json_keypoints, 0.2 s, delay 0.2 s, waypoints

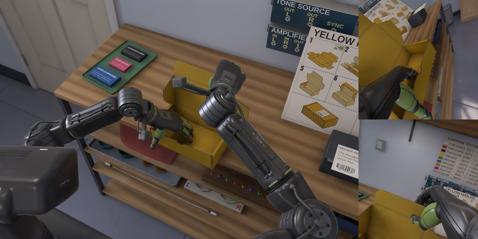R 612 -64 1016, 46 38 -80, 88 -7 47, 28, tips 15 26 124, 21 68 125, 4 68 125, -12 69 122, -28 71 109. L 507 37 800, -2 4 -100, -66 75 4, 96, tips 15 12 123, 21 -106 124, 4 -106 126, -13 -107 122, -28 -104 103. Base. Camera -51 -345 1704, 55 34 -76, 47 -88 -6
{"right": {"points": [557.3, -108.9, 1112.0, 591.5, -61.9, 1004.4, 633.5, -65.2, 1026.8], "thumb": [15.3, 25.6, 124.2], "index": [20.7, 68.5, 125.4], "middle": [4.2, 68.2, 125.0], "ring": [-12.3, 68.8, 121.6], "little": [-27.7, 70.7, 109.1]}, "left": {"points": [509.7, 32.8, 919.6, 469.1, 80.7, 802.0, 545.5, -6.4, 797.3], "thumb": [15.1, 12.4, 123.0], "index": [20.7, -105.9, 123.7], "middle": [4.0, -105.8, 125.6], "ring": [-12.6, -106.9, 121.7], "little": [-27.7, -103.6, 102.6]}, "base": [0.0, 0.0, 0.000]}

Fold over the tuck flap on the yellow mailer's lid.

{"right": {"points": [557.9, -108.9, 1111.7, 596.1, -62.2, 1006.2, 629.9, -65.0, 1024.2], "thumb": [15.3, 29.6, 124.2], "index": [20.7, 63.5, 125.4], "middle": [4.2, 64.2, 125.0], "ring": [-12.2, 63.8, 121.6], "little": [-27.7, 65.7, 109.1]}, "left": {"points": [511.8, 31.5, 909.4, 466.6, 82.1, 794.7, 543.1, -4.6, 784.9], "thumb": [15.2, 11.5, 123.6], "index": [21.2, -105.9, 123.7], "middle": [4.6, -102.9, 126.7], "little": [-27.6, -104.1, 102.5]}, "base": [0.4, 0.0, 0.000]}
